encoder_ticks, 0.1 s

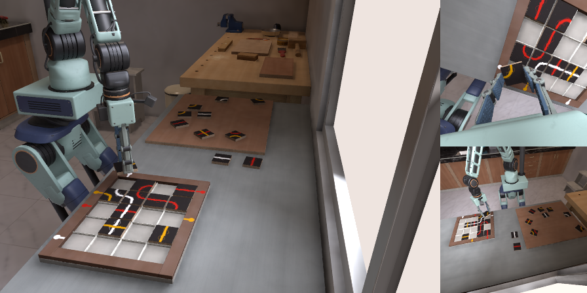R joints 37 29 -7 115 6 38 -84, 350 -296 92, 0 1 -100, 59 -81 -1, 54. Torso joints 355. Base. Camera 761 -1087 573, -17 88 -45, 98 19 2
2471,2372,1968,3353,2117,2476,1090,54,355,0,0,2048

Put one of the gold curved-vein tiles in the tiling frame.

2504,2419,1942,3275,2136,2506,1127,47,355,0,0,2048
